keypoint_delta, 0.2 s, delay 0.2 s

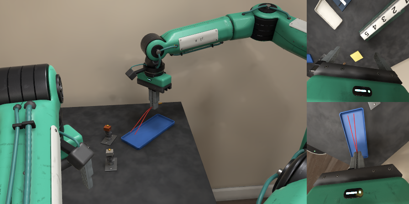R 1 503 833, 0 100 0, -76 0 65, 1. L -166 387 330, 0 100 0, -73 0 -69, 110. Camera 603, 0 51 86, 100 0 0

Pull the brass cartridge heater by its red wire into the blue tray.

R505536502495500504502500498 L500500500500500500500500500
